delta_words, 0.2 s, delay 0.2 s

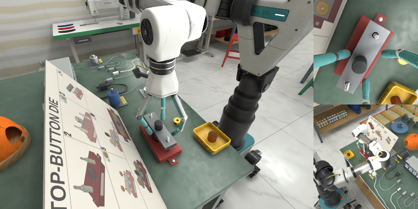R 9 381 333, 0 100 -1, 90 0 44, 68, tips 0 -40 199, 34 20 199, -35 20 199. Base. Camera 444, -1 65 76, 100 2 0

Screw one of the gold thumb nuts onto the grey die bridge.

R left 3 up 19 away 5 ccw 2 close 7t500506500i495496500m504497500
